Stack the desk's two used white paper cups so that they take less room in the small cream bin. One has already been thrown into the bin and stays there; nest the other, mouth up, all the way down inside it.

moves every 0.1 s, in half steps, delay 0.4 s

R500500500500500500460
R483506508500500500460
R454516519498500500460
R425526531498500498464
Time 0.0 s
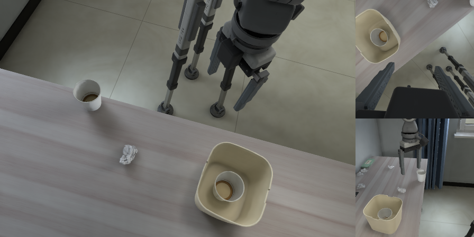C565 R533611316500600500449500586080e542501387

R407532536498500498500
R398534542498500498500
R396536542498500498500
R394540544496500498500
R398540542496500498500
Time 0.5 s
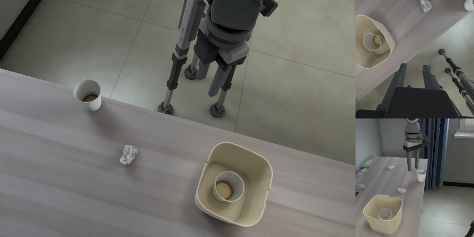C565 R522615321501600499449501586025e538500388

R398542542496500498500
R398540540496500498500
R398544540498500498500
R398546540496500498500
R402550539496500498500
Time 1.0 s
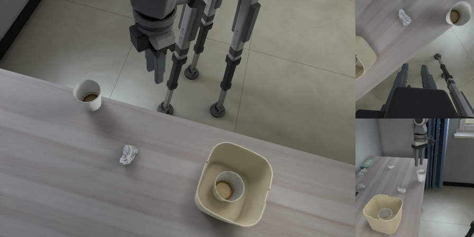C565 R496625332502600496449504586025e522503390

R402550539496500498500
R404556537
R405562537496500498500
R415568532
R426572526496502498500
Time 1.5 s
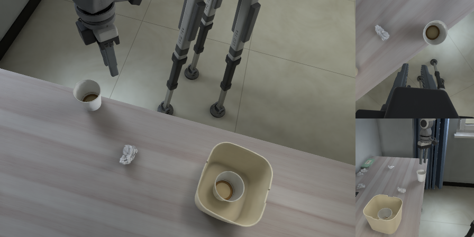C565 R470637342504600493449508585025e504510394

R447568516
R471556509498500500500
R488536501
R498516500498500500500
R500504500
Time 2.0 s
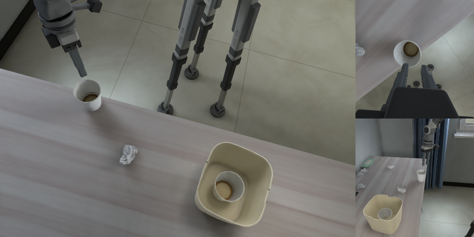C565 R449653350506599490449511585025e487526398

hold
hold
R504518498
R508534497
R508540495
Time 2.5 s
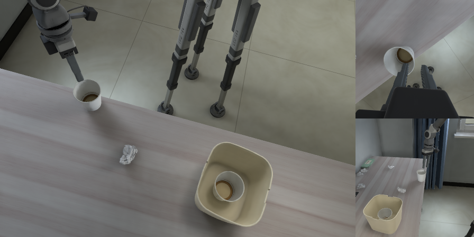C565 R446660350506599489449512585025e482533398

R504530496
R502516498
hold
hold
R498500500500500500476
hold
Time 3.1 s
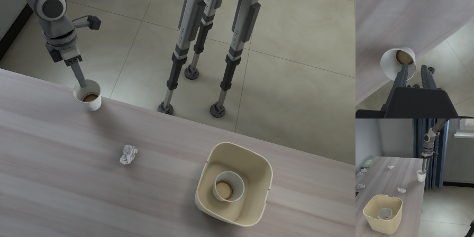C565 R448666349506599489449512585025e482538397

hold
hold
hold
hold
R504474498
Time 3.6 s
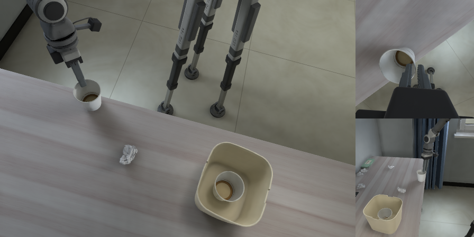C565 R448667349506599489449512585004e482539396

R511448493500500500507
R528422481
R547416471
R564418459
R577428451
R584440444
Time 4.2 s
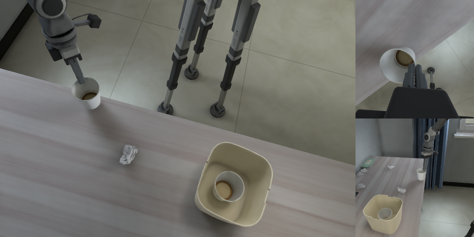C565 R448662349506599489449513585002e483535397

R588448442
R590458442
R592462439
R594468437
R596472437
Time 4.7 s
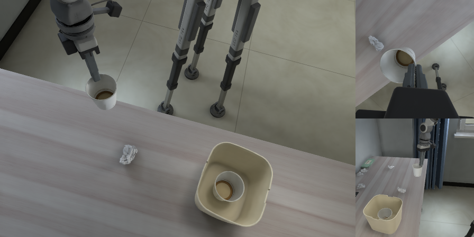C565 R465643338506599489449512585002e496519393

R596478437
R596480437
R596484437
R596486437
R597490435
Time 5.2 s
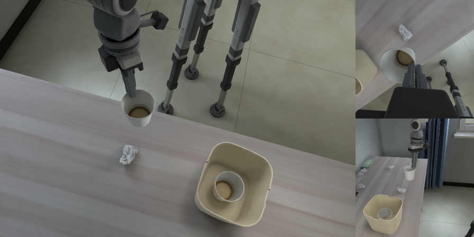C565 R488634323506599489449512585002e512513386

R599492435
R597498435
R596498437
R590502442
R584502444
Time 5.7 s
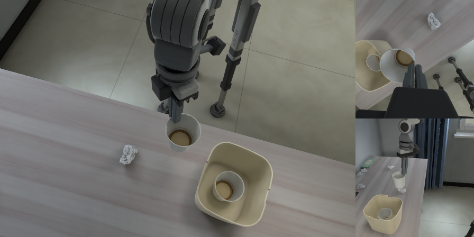C565 R512630307506599489449512585002e526515379

R567504454
R547504469
R525504485
hold
R500500500
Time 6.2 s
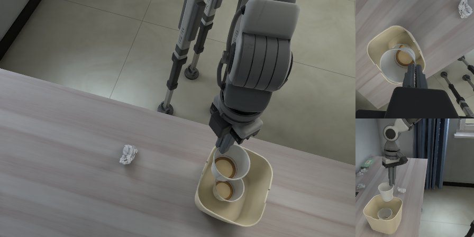C565 R536629291506599490449512585002e540523371

hold
hold
R500524500
R498550500
R498576500
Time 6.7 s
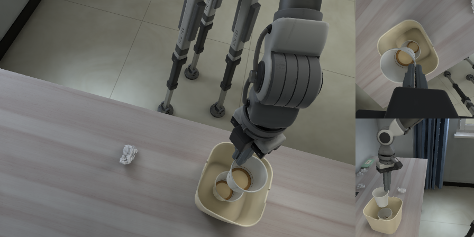C565 R543630287506599489449512585002e544527369

R500582498
R500582500
R500576500
R500566500
R500556500
R500546500
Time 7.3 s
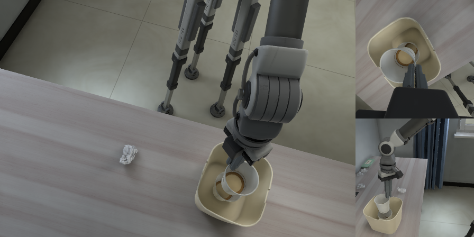C565 R542643287506599490449512585002e543535366

R500538500
R500526500
R500518500
R500510500
hold
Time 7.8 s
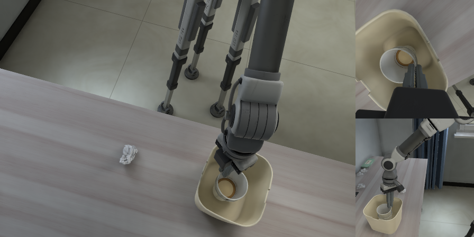C565 R542658287506599489449512585002e543546363

hold
R500502500500500500522
hold
hold
hold
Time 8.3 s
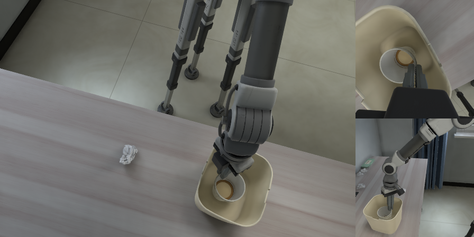C565 R542663287506599489449513585002e543549362

R500484500
R498456502
R498424502
R500402500
R502396498
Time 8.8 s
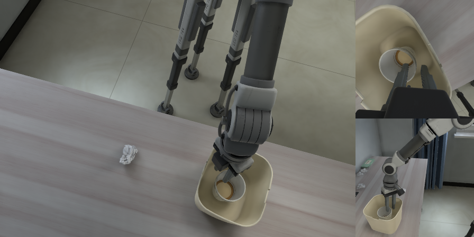C565 R542664287506599489449513585024e543549362

R502406500
R500432500
R500468500
hold
hold
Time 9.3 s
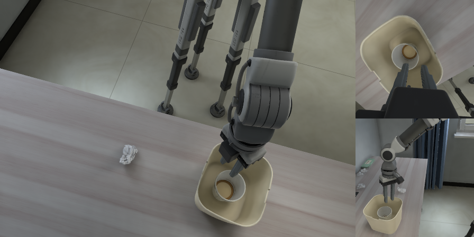C565 R542645287506599489449513585024e543535365

R500500500
hold
hold
hold
hold
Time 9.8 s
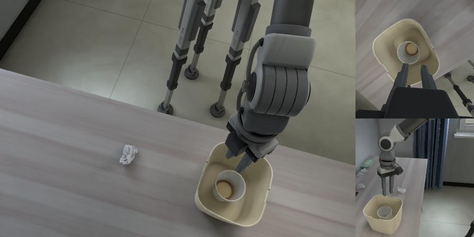C565 R542636287506599489449513585024e543530367

hold
hold
hold
hold
hold
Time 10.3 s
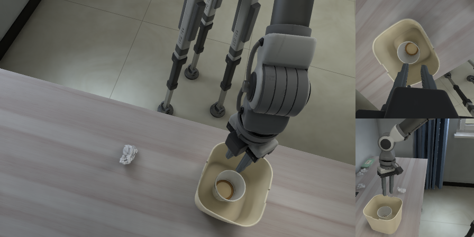C565 R542636287506599489449513585024e543530367

hold
hold
hold
hold
hold
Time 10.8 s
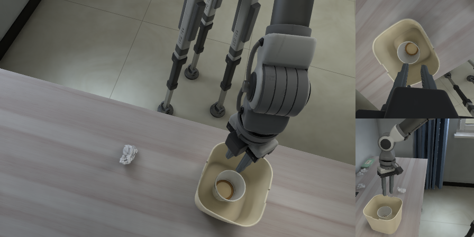C565 R542636287506599489449513585024e543530367

done
